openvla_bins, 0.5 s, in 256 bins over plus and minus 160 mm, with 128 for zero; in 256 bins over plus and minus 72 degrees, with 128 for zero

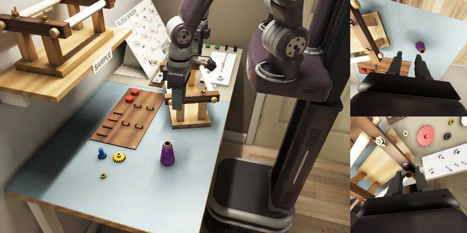R 91 -266 1175, -2 78 63, 40 -57 72, 35. L 12 -45 855, -1 78 62, -26 60 -76, 36. Base. Camera 700, 1 -78 -63

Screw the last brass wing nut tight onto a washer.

126 128 130 128 128 128 68 128 128 128 128 128 128 97 128 128 128
